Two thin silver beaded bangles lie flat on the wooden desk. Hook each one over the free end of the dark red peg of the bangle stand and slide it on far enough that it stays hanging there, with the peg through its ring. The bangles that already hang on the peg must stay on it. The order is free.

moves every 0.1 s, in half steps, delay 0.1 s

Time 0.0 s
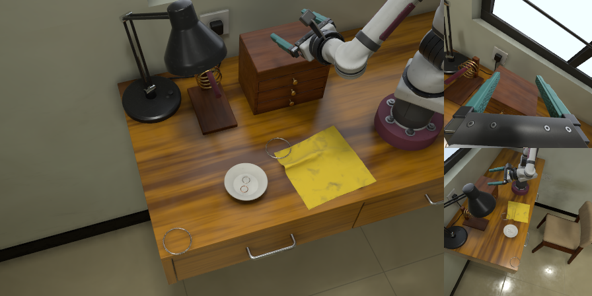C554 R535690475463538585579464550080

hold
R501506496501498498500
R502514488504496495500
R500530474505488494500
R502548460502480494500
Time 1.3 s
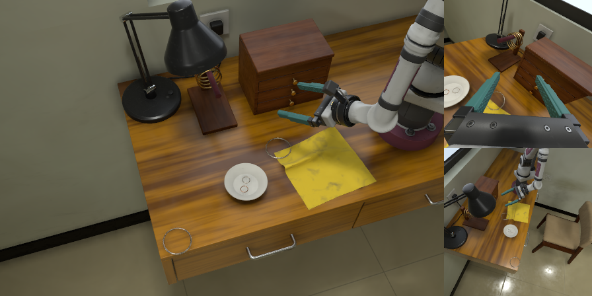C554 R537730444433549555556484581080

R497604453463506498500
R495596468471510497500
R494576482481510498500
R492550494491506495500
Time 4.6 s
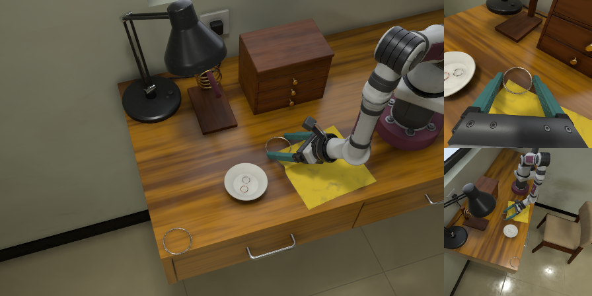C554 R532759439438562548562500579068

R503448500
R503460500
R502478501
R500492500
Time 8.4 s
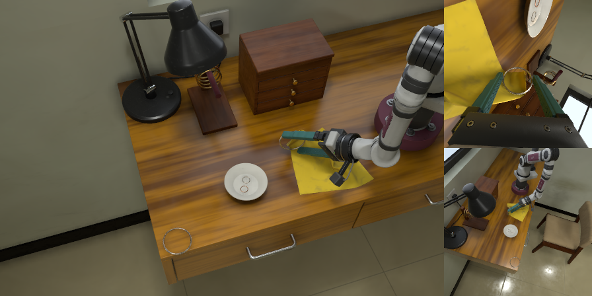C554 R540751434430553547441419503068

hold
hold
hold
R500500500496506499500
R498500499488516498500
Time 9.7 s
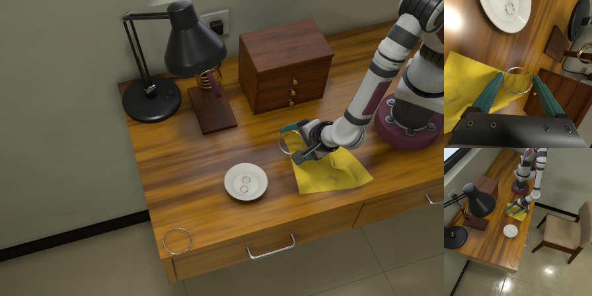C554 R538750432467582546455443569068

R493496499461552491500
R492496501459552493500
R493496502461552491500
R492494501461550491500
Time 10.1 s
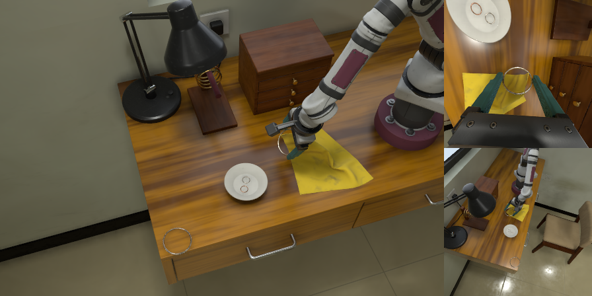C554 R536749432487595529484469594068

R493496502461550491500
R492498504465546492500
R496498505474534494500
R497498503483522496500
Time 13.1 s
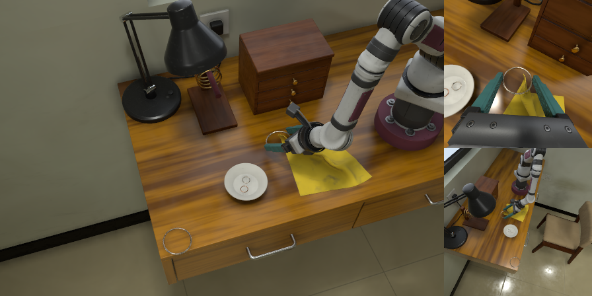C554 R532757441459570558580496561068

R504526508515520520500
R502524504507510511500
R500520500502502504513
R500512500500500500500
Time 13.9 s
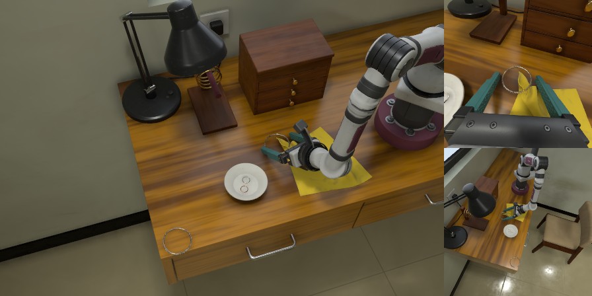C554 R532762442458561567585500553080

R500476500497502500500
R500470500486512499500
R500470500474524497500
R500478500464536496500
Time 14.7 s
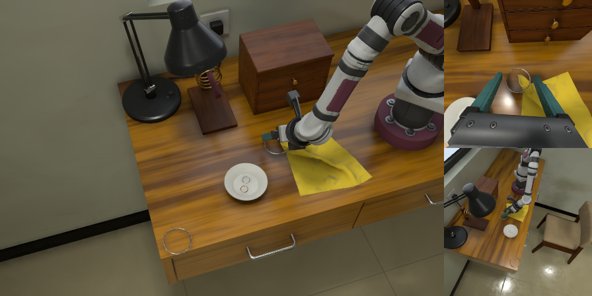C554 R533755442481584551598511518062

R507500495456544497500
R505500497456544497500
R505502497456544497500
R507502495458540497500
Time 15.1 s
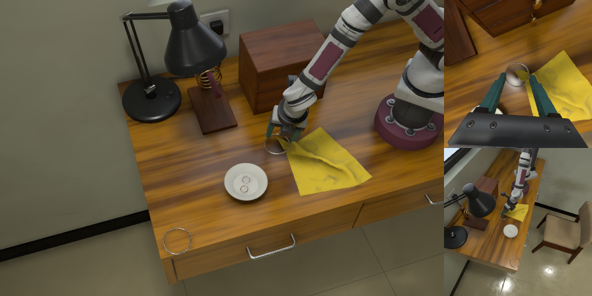C554 R534755441496598521597508479052

R507502495463536498500
R505502497473526498500
R505502497483516499500
R503502497491508498500
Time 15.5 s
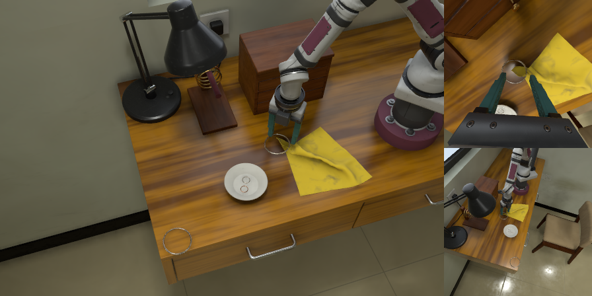C554 R535755440500600502592501461052

R501500498
hold
hold
R498510499500498500500
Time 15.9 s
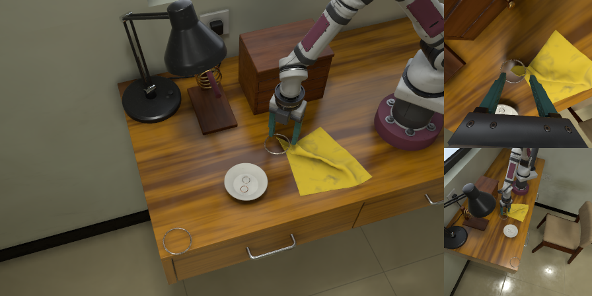C554 R535755440500600500591500458052

R500522497500496500500
R500530497
R500532497
R498526499
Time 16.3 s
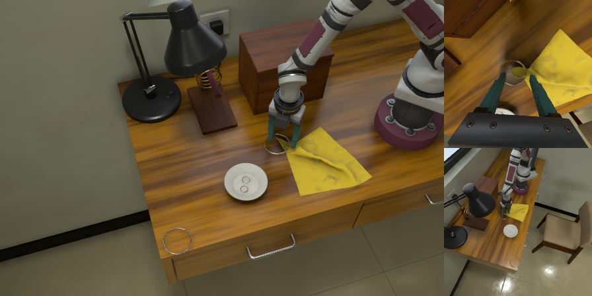C554 R535760440500600500592500460052

R500520500
R502514501
R500512500500500500507
R497508500
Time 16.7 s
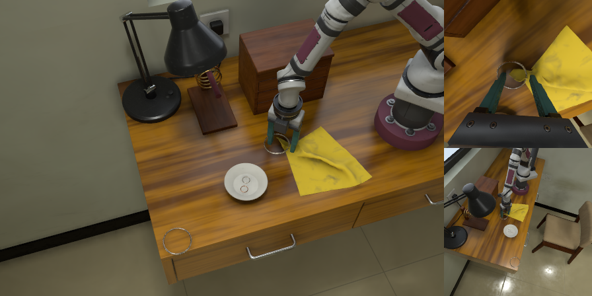C554 R535764440500600500592500460052

R495508503502500501514
R493508505
R493508505502500501508
R491508505
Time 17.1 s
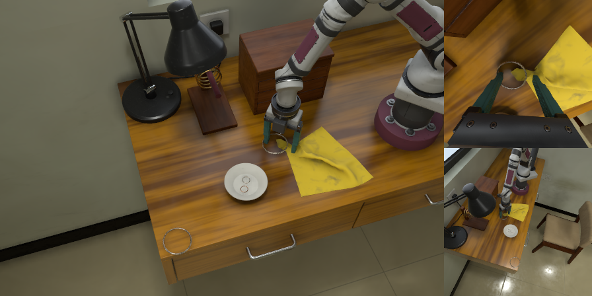C554 R534764440501600500592499460070

R492508504500500503508
R491508505500500503500
R493508505
hold
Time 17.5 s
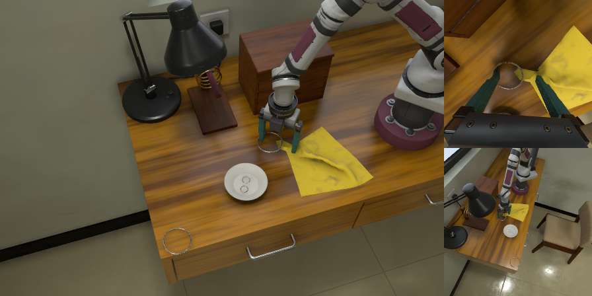C554 R533764441501600499591498460080

hold
hold
R499492502502498507500
R499478502504496508500
R499474502515480504500
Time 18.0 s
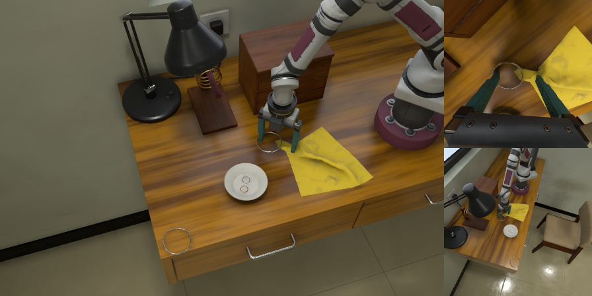C554 R532763441500600499592500460080

R500478500528464500500
R497484500538452500500
R497486500543448501500
R497486500546446504500
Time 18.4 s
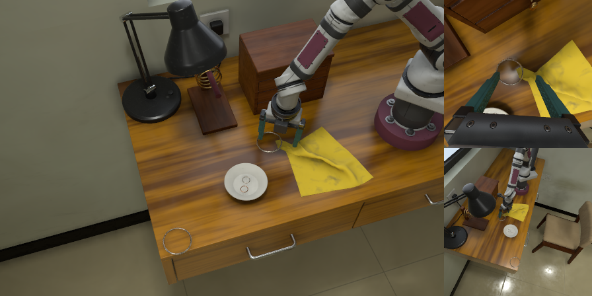C554 R532759441497599516598506482080

R497486500547446505500
R497488500546448507500
R496488499546448510500
R497488500544446513500
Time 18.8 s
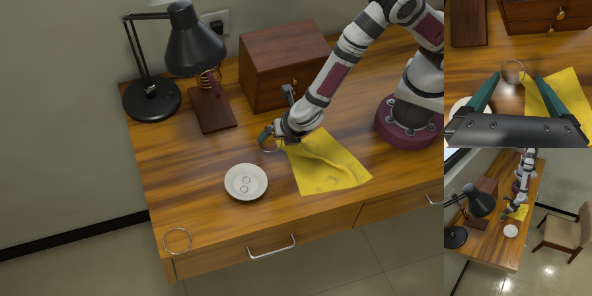C554 R532756441483588543597508522080

R496488499541444513500
R494488498538444513500
R493490496534448512500
R493494499522460511500
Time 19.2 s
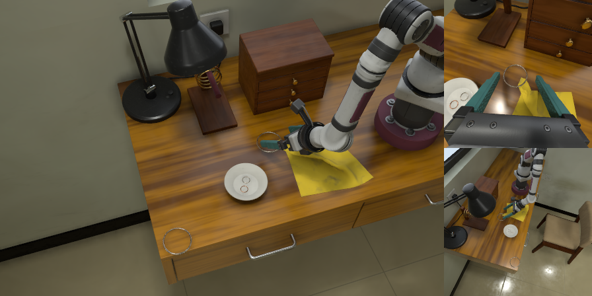C554 R531753441455570555580504559080

R493498502513474506500
R494500501507486504500
hold
hold
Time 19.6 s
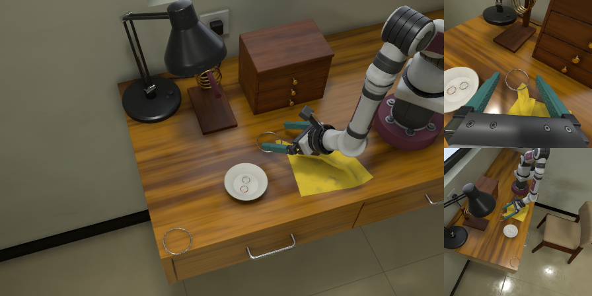C554 R530753441440561552566500575080

hold
R491510508
R483522514
R480536518
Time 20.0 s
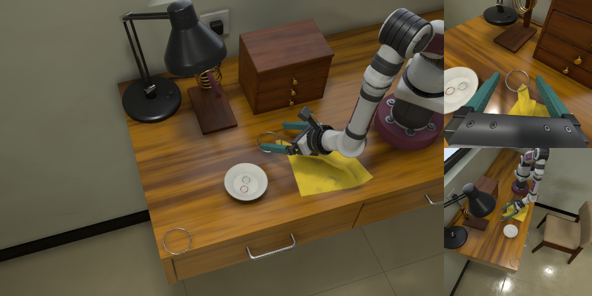C554 R528754442440561552566500576080

R482544516
R490538510
R497524503
R500512500
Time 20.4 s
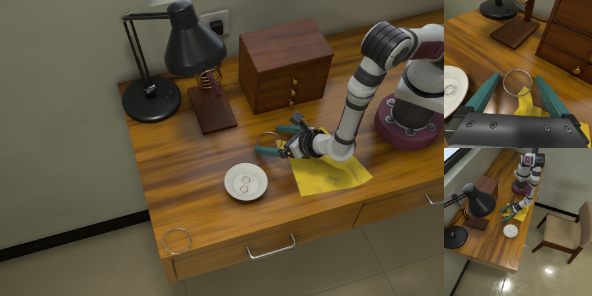C554 R525762444440561552566500575080

hold
hold
R500502500498500499460
R500502500498500499460
R500502500500500500460
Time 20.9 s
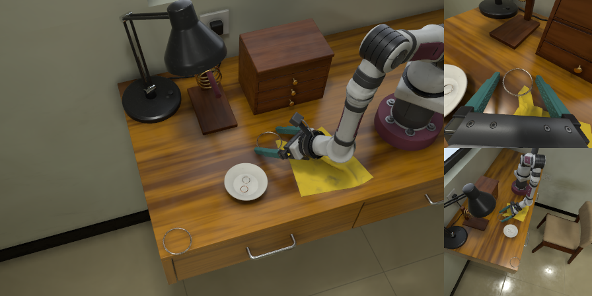C554 R525762444440561552566499575069

R500502500499500502460
R500502500498500499490
R500504500498500499490
R500502500500500500490
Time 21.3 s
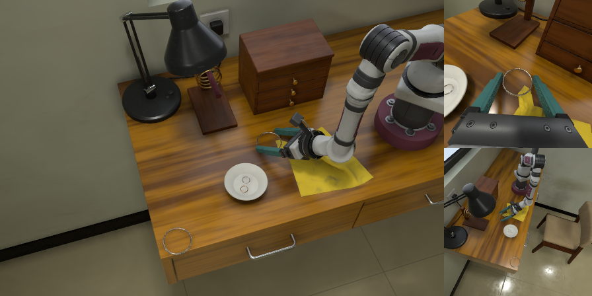C554 R525762444440561553566499575068

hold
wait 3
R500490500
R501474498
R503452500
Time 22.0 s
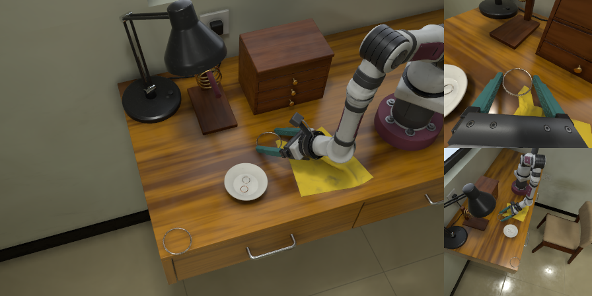C554 R525762444440561553566500575068

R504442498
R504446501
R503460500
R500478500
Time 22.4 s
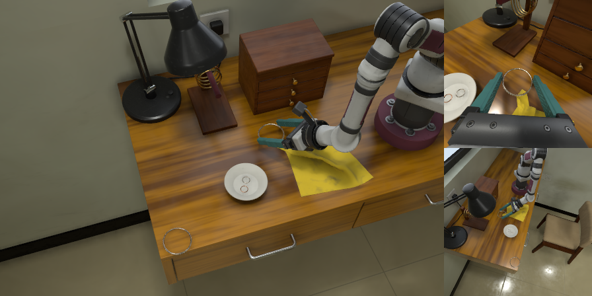C554 R526751444440561552566500575069

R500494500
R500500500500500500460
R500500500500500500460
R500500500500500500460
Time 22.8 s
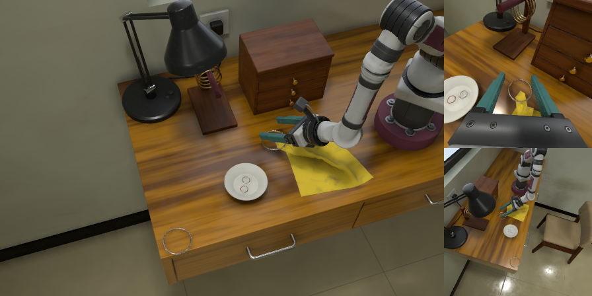C554 R526749444440561552566500575058

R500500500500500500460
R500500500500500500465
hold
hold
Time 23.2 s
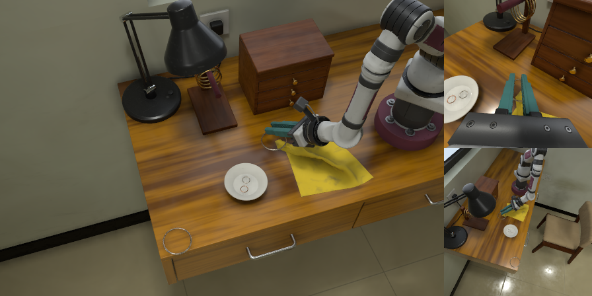C554 R526749444440561552566500575006

R508508499500500500540
R516516500500500500540
R521520499500500500540
R520518501500500500540
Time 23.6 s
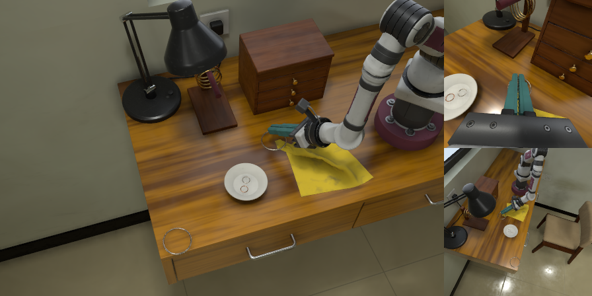C554 R528751444440561552566500575017

R513510500500500500540
R504504501500500500540
R500502500500500500528
R500500500
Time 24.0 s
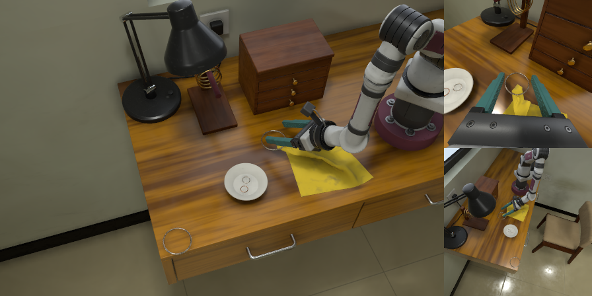C554 R531753444440560552566500575074

R500502500
R497512503
R495524506
R495538506
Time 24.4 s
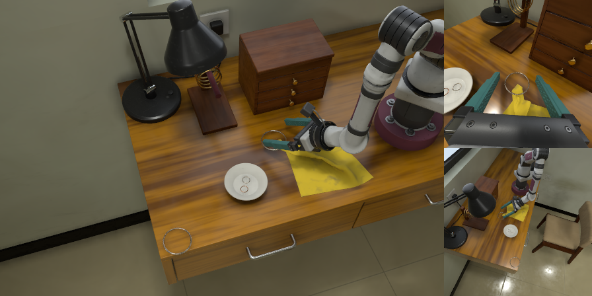C554 R530754444440560552566500575080

R496544505
R497536503
R499522502
R500510500498500499500
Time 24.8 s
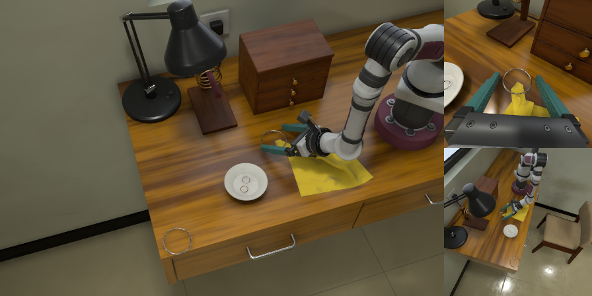C554 R530761445440560553566500575080

hold
R500502500498500499460
R500502500500500500460
R500502500500500500460
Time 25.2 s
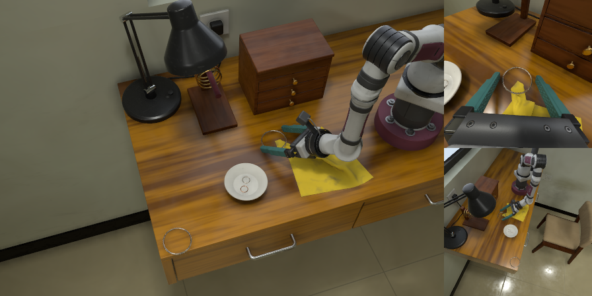C554 R530762445440561553566499575075

R500502500498500499460
R500502500498500499490
R500502500498500499490
R500502500500500500490
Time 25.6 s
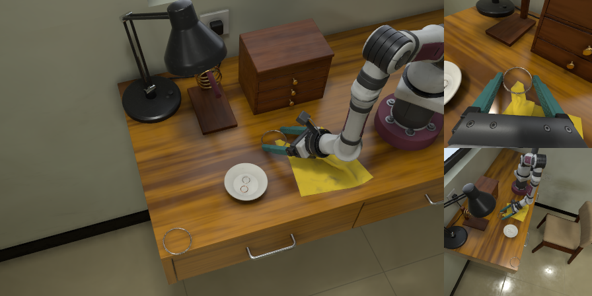C554 R530762445440561553566500575068

hold
hold
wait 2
R501490498
R501474498
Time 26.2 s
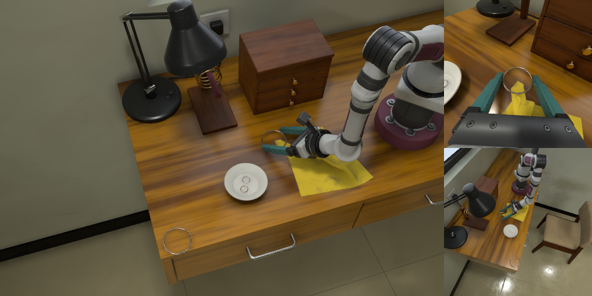C554 R530762445440560553566499575068

R503454497
R504442498500500500500
R503446500
R501460498
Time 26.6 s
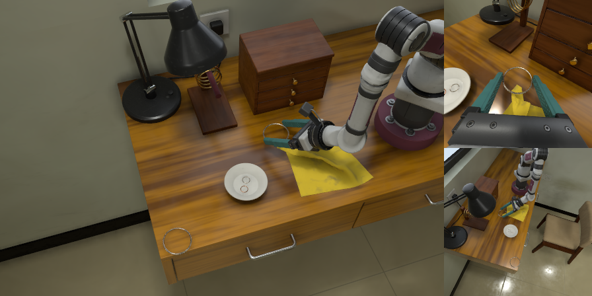C554 R530753445440561552566500575068

R500478500
R500492500
hold
hold
R488492498499500502500
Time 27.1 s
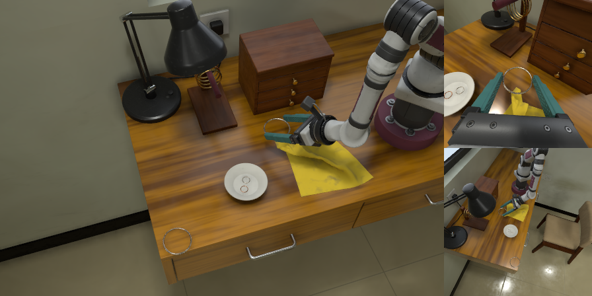C554 R530749445440561552566500575068

R474486497
R463482495511486493500
R455480494525470482500
R457478493536458475500
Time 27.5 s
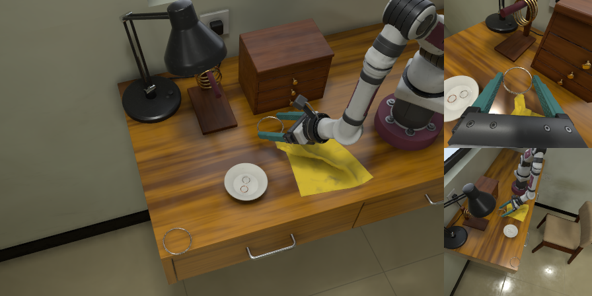C554 R525746444439560552561494579068

R458480491540454470500
R459482493543452470500
R461482494544452471500
R463482495545452470500
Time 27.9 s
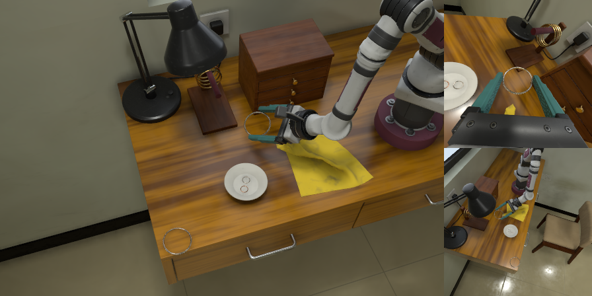C554 R516742443436559549529460587068

R463482495545454470500
R464484496546456473500
R464484496546456473500
R464486499548456472500
